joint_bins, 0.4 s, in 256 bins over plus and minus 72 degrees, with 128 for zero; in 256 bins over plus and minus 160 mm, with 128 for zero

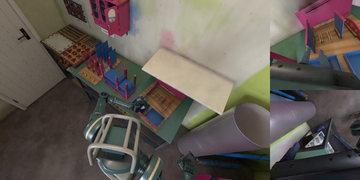R joints -48 53 44 135 59 -76 -54, 305 -420 89, 42 0 -91, -85 34 -39, 110. L joints 61 36 -82 114 7 -79 -137, 549 112 128, 85 1 -52, -32 -78 -54, 29. Torso joints 411. Base. Camera 10 -93 1234, 43 27 -86, 58 -82 3

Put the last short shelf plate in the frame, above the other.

128 128 128 128 128 128 128 255 135 103 141 99 155 122 130 66 128 128 128 128
